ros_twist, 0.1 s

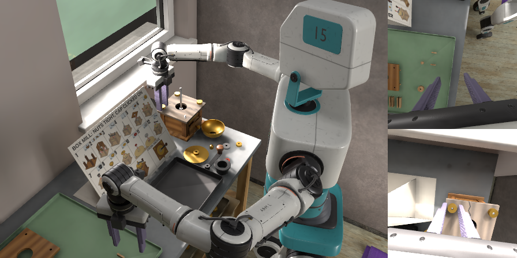R 611 -338 132, 0 0 -100, -31 -95 0, 31. L 470 400 227, 0 0 -100, -100 3 0, 64. Base. Camera 137 1009 1215, 18 -74 -65, -97 -24 0

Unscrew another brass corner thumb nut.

right_twist: {linear: {x: 0.000, y: 0.000, z: 0.000}, angular: {x: 0.00, y: 0.00, z: -2.25}}
right_gripper: {position: 0.031}
left_twist: {linear: {x: 0.000, y: 0.000, z: 0.000}, angular: {x: 0.00, y: 0.00, z: 0.00}}
left_gripper: {position: 0.064}
cmd_vel: {linear: {x: 0.000, y: 0.000}, angular: {z: 0.00}}
